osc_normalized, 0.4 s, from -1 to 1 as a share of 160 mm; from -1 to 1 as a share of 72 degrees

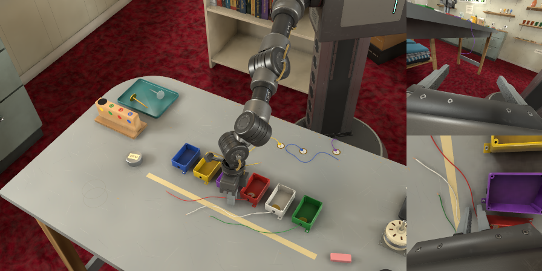R 683 -563 865, 14 -7 -99, -90 40 -15, 14. L 474 137 745, -14 -98 -13, -99 14 -3, 110. Camera 1514 -609 2062, -68 -2 -73, 7 99 -8

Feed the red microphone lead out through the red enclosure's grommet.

[0.001, 0.001, -0.004, 0.002, 0.002, -0.002, 1.00, 0.000, 0.000, 0.000, 0.000, 0.000, 0.000, -1.00]
